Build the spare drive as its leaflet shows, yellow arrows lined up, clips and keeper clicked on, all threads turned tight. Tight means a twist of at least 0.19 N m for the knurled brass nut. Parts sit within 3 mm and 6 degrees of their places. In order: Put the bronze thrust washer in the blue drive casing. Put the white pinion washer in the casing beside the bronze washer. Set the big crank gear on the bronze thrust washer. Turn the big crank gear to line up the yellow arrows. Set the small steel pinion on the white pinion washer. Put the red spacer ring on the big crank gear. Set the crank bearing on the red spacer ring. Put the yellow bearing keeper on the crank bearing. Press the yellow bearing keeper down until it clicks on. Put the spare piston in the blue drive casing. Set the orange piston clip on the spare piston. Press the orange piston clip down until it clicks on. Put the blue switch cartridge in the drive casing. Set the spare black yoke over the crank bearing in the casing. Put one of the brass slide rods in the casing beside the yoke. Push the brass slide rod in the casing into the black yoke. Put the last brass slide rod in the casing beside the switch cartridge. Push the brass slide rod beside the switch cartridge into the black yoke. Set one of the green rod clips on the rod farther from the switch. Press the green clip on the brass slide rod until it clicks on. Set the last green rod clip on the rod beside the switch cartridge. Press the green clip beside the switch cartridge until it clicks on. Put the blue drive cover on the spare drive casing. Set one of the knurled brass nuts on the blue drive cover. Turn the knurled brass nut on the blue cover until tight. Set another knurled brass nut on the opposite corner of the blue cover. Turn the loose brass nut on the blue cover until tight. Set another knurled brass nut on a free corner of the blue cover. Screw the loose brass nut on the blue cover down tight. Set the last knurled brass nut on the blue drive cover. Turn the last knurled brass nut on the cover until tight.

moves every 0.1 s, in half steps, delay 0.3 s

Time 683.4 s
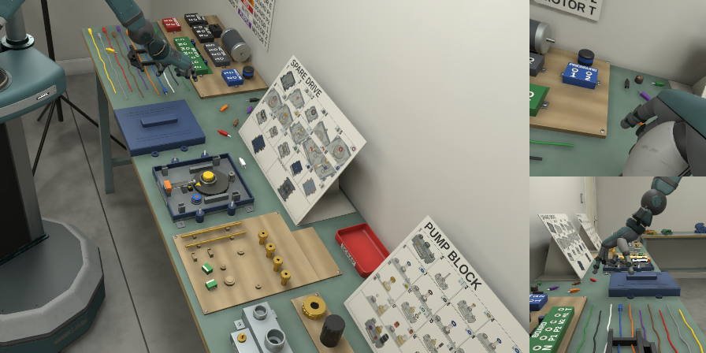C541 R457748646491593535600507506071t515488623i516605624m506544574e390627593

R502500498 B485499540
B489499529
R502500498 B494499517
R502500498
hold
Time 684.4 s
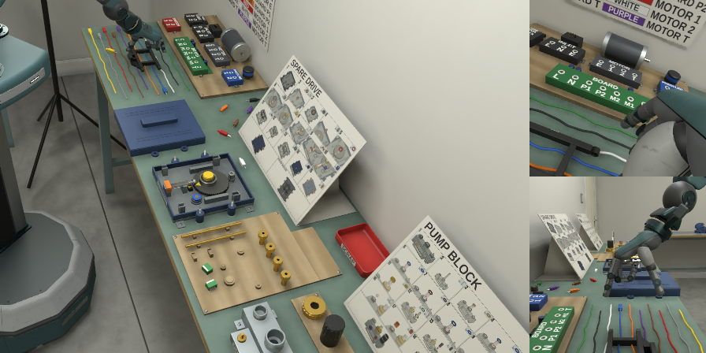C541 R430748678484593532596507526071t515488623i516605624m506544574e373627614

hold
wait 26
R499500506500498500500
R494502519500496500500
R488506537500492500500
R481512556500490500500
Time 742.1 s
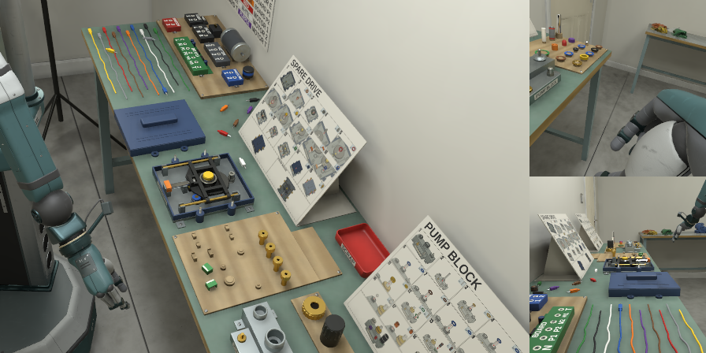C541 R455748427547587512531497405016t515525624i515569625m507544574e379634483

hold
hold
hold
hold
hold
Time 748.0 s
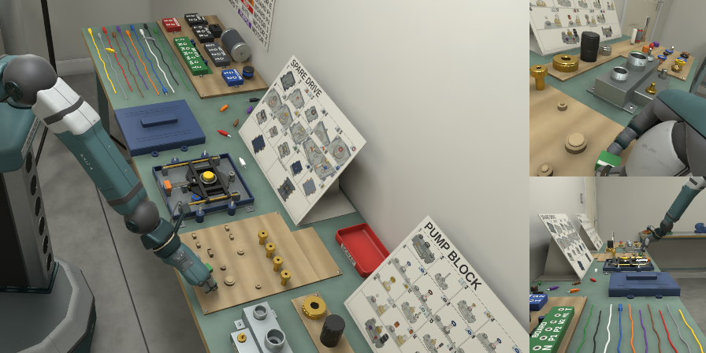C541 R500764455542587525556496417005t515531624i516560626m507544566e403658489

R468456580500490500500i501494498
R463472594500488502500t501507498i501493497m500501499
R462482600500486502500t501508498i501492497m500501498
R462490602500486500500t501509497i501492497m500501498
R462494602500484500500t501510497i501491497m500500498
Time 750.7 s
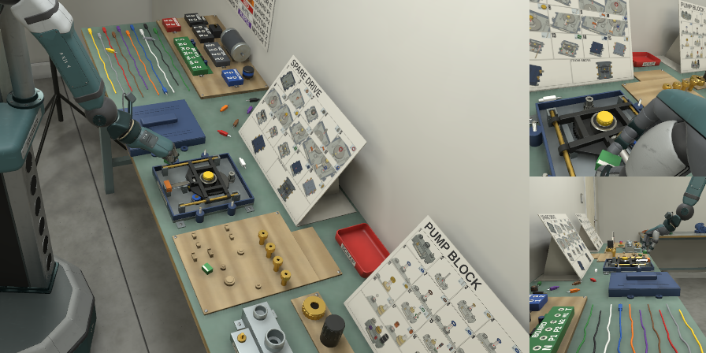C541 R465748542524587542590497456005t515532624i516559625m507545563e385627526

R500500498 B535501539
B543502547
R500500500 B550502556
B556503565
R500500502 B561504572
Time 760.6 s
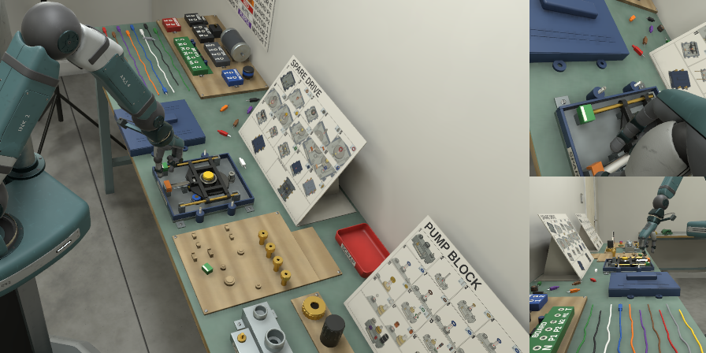C541 R466752531493598483558518579016t515525624i515568625m506544574e421624477

R548502399498506482500
R550502399498508482500
R551502401496508482500
R551502401496508482500
R550504399494508480500
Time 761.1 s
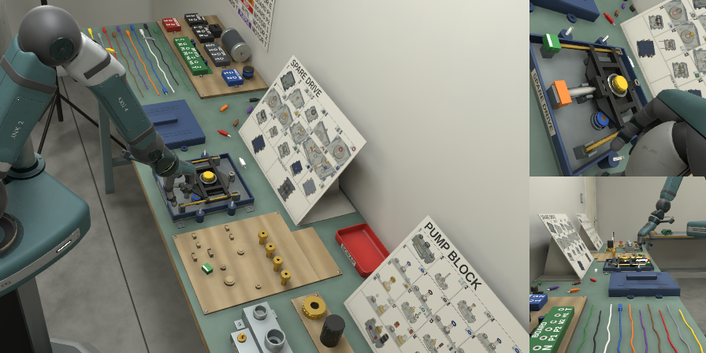C541 R478752506507598484564508577016t515525624i515568625m506544574e424620465

R550508399494510480500
R549512401492510483500
R543520409492510485500
R537530422493508487500
R523532450495504490500
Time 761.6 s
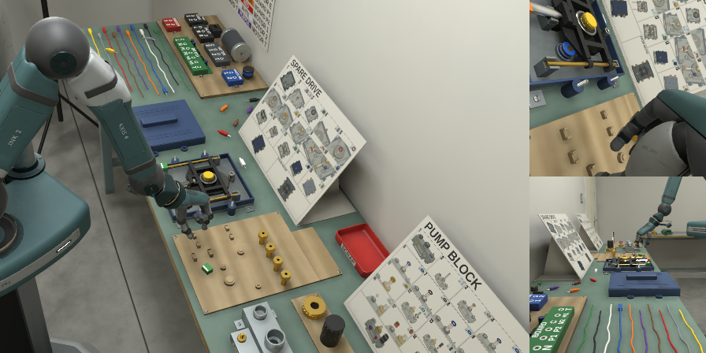C541 R491753482522595479571499571016t515525624i515568625m506544574e430620456

R512528475
R505516489498500498500
hold
hold
R500500500
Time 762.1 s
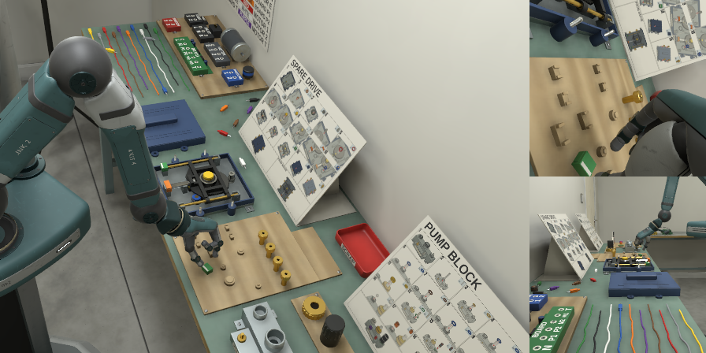C541 R498760468528592474574497568016t515525624i515568625m506544574e440626452

R500502500
R498508500
R498514500498498498500
R498524500
R500528500
R500526500
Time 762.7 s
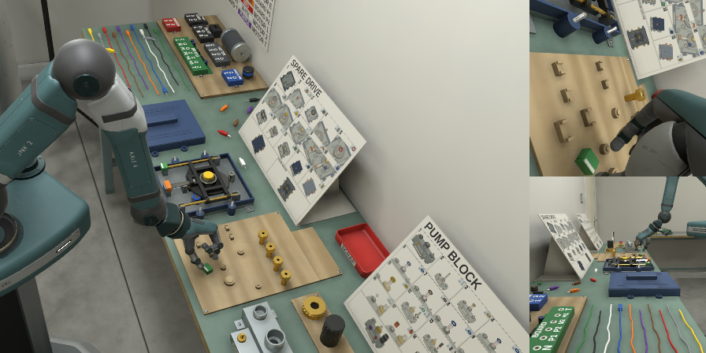C541 R498761468529592474573497568016t515525624i515568625m506544574e440627453

R500518500
R498510500
hold
R500500500500500500500
R500500500t500504500i500495500
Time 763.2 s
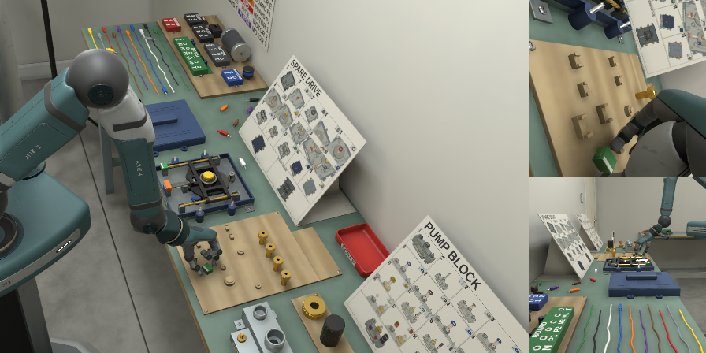C541 R498767468529592473573497569016t515525624i515568625m506544574e445631454

hold
Ri500495500
Rt500503500i500495500
Rt500503500
hold
Rt500503501
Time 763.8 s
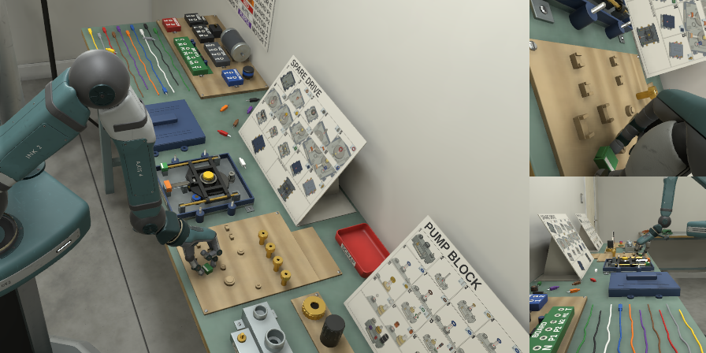C541 R498767468530592473573497569010t515528624i515563625m506544574e446632454

Rt500501500i500496499
Rt500505499i501492498m500500498
Rt501509497i502489496m500500497
Rm500500497
Ri501491498m500500497
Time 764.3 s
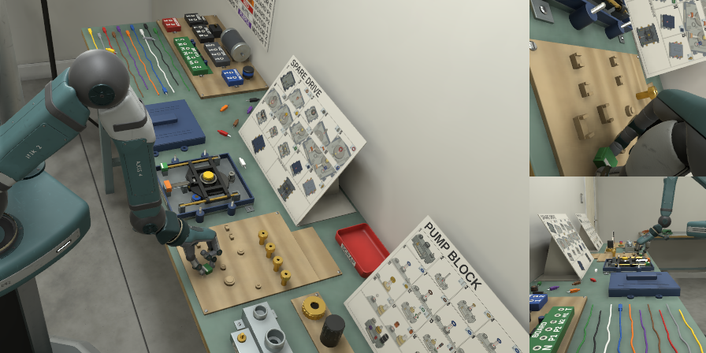C541 R497767468530592473573497569006t515531625i515561626m506544574e446632454

Rt501506498i501495499m500500497
Rt501505499i501496499m500500497
Rm500500497
R500498500
R500486500i500495499
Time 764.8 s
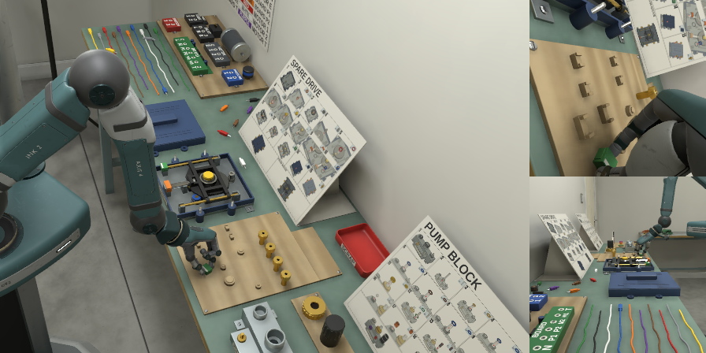C541 R498767468530592473573497569006t515531624i516559626m507544569e446632454

R502472502
R517450506
R538436514
R567440524t501504499i501496499m500500501
R590456533500500500500
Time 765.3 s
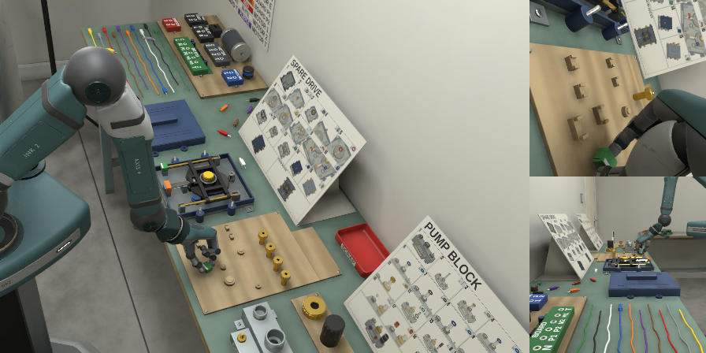C541 R498764468529592473573497569006t515531624i516559626m507544567e444630454

R604470538t500504499
R606480540500500500500
R604486540
R604488540
R600490538500500500500t500505499i500495498
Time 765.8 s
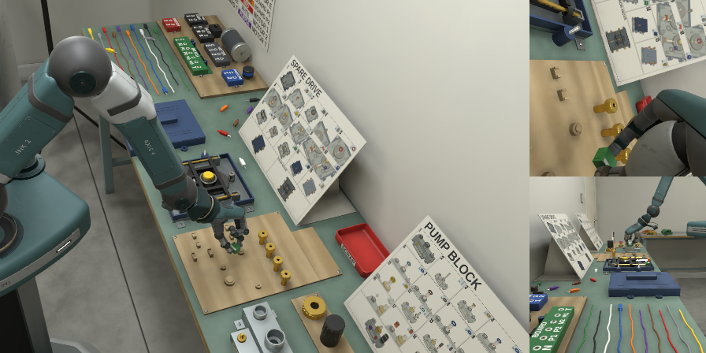C541 R519751475529592474572497569006t516531624i516559626m507544567e441628454

R590492535
R565494526t501506498i501494498m500500499
R540496518502500498500t501509498i501491498m500500498
R517498508m500500497
Rt501506499i501494499
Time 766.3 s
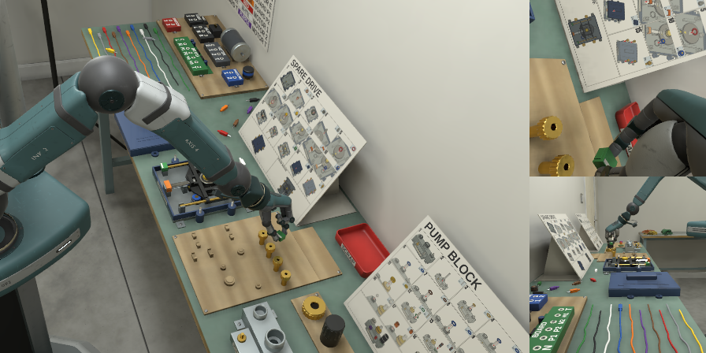C541 R544749485528592474572498569006t515530624i516559625m507544567e451638457

R500500500t501504499i501496498m499500500
Rm500500502
hold
Ri500496499m500500502 B495500498
B487500494
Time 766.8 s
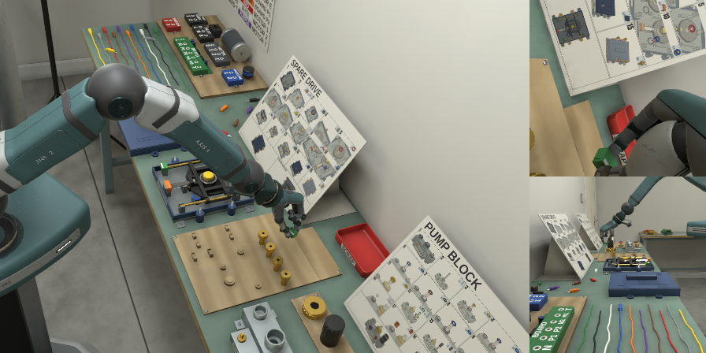C541 R548748486529592474572497569006t516531624i516559626m506544565e452640457

Rt500505499 B478500490
Ri501495499 B469500487
B461501483
B453501479
B446501477
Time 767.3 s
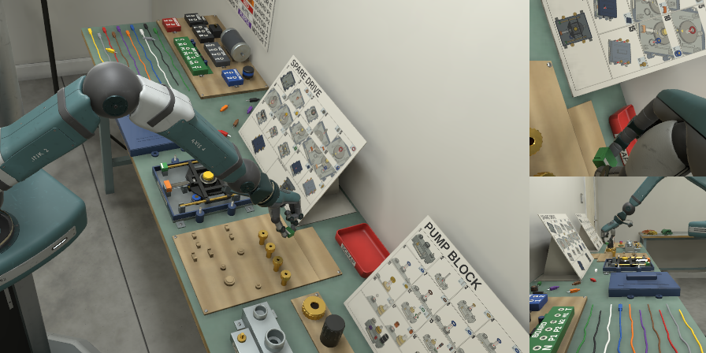C541 R545748487529592474573496568006t516531624i516560626m506544567e448640459

Rt500504499 B439501475
R500498500 B435502471
B431502469
R500500498 B429502469
B427502469
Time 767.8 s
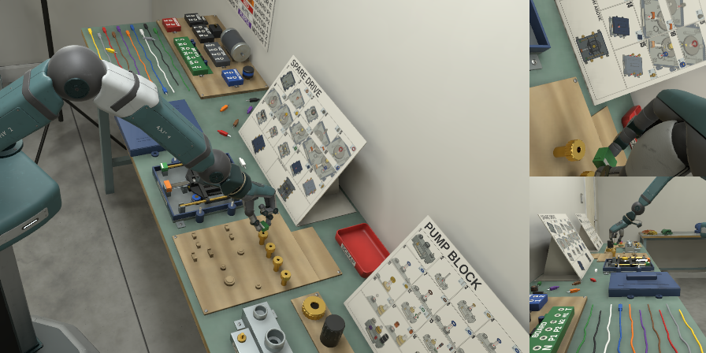C541 R528748490527592472578496562006t515531624i516560626m506544568e430640470

B427502468
B428502469
B431502470
B435502471
B440502474
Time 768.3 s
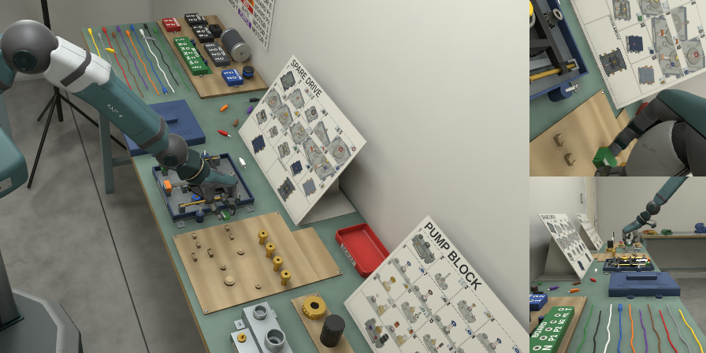C541 R501748497523592469585496552006t515531624i516559626m506544568e399640492

B446502477
B453501481
B461501484
R502500500 B469501487
B478501490
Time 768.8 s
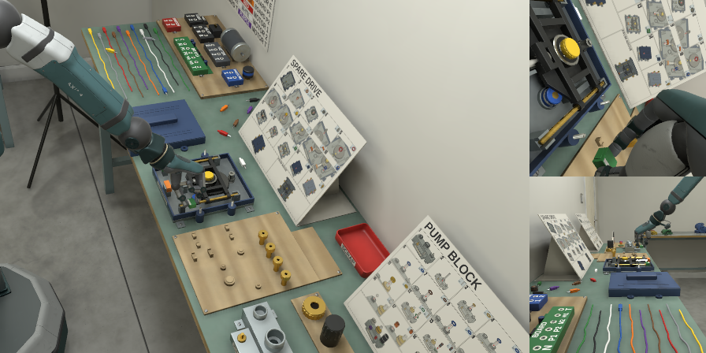C541 R481748505520592467590496543006t515531624i516559626m506544568e380640509

B487500496
hold
hold
hold
R498500500
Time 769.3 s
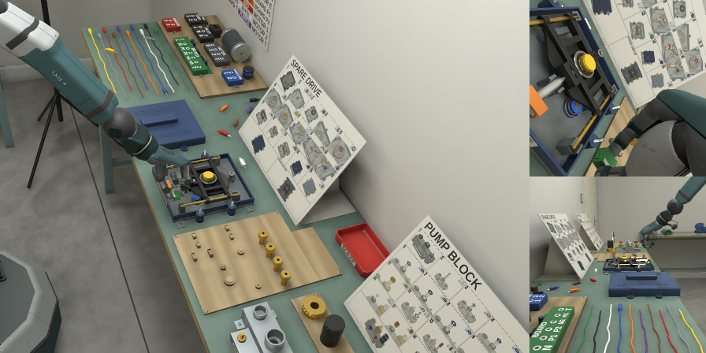C541 R474748510519592466592496540006t515531624i516559626m506544568e374640516

hold
hold
R505504506500500498500 B500500500
R509512511500498496500
R514528517501498494500
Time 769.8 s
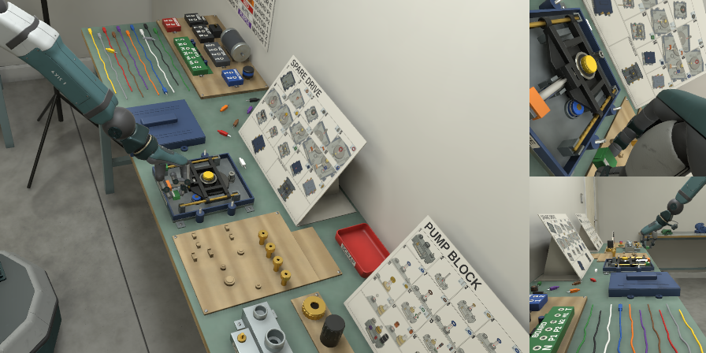C541 R474748510518592466592496540006t515531624i516559626m506544568e374640516

R516540517501498494500
R511538511
R504528504
hold
R500502500
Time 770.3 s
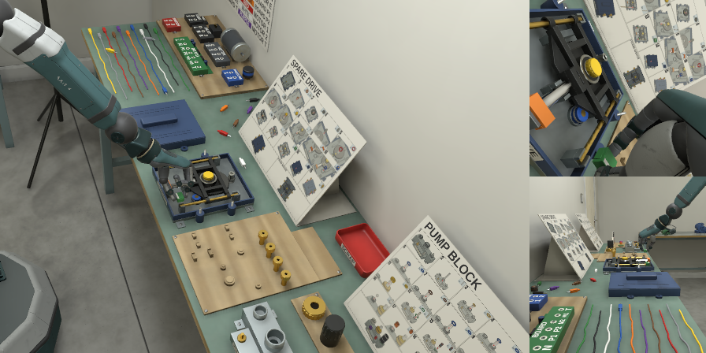C541 R477753513522592467591493541006t515531624i516559626m506544568e377644517

hold
hold
R498504500500498498500
R498508500498498496500
R498508500
R498508500
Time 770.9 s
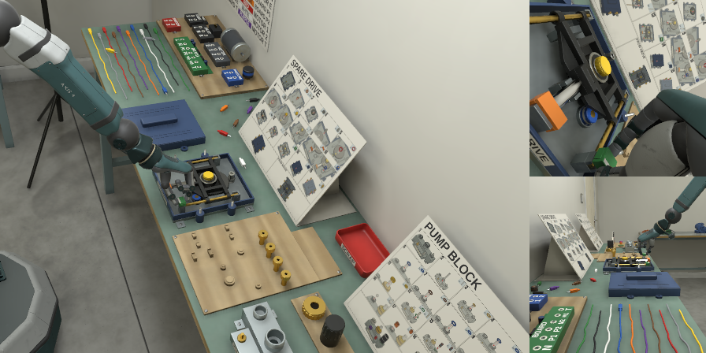C541 R477757513523592467591492541006t515531624i516559626m506544568e379646517

R498508500
R500508500
Rt501505499i500496499
hold
hold
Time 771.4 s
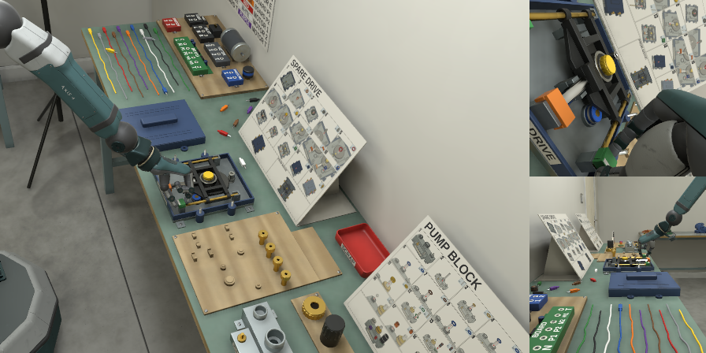C541 R477759513524591466590491542006t515531624i516559626m506544568e380647517

Rt500502499i500498499
Rt499500500i500499500
Rt500498500i500502500
Rt500496500i500504500
Rt500495500i499508500m500500502
